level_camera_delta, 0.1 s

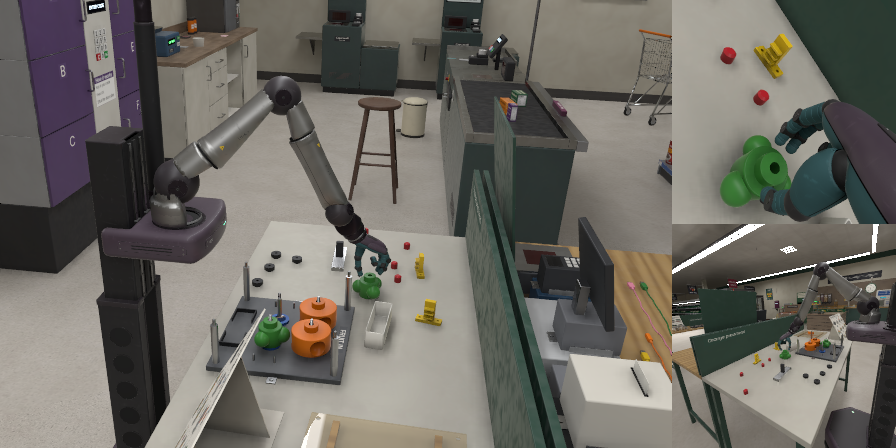R 132 883 1663, 0 100 0, 92 0 39, 45, tips 15 16 125, 24 77 125, 6 76 126, -10 40 66, -21 39 60. Base. Camera 964, 1 40 91, 100 -4 0

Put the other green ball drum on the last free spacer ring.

R501515500500500500492t500504500i500495500m500494500r500500499l500500500
